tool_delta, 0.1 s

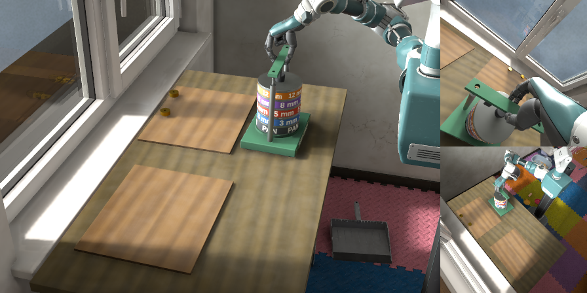R 185 779 1724, -1 100 -1, -95 0 32, 23, tips 14 25 124, 24 63 125, 6 64 125, -11 43 56, -22 42 51. Base. Camera 1052, 0 54 84, 100 0 0

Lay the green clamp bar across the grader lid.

R500500507500501500485t503520494i498490497m500491496r500499500l500500500
